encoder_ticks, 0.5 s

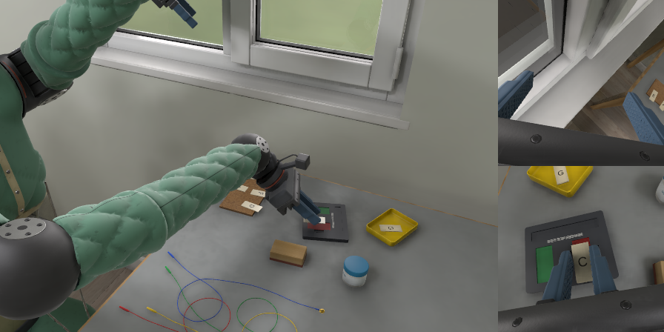R joints 94 -1 -102 92 -133 66 83, 776 353 39, 65 28 -71, 40 -91 0, 21. L joints 127 -4 66 144 -92 -89 70, 251 646 326, 53 39 -75, 61 -79 2, 110. Torso joints 532. Camera 1036 -397 691, -41 72 -56, 87 50 1
3117,2040,893,3092,539,2803,2988,21,3490,2003,2802,3688,1003,1040,2843,110,532

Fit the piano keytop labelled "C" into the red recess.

3112,2039,890,3088,534,2799,2988,18,3490,2003,2802,3688,1003,1040,2843,110,532
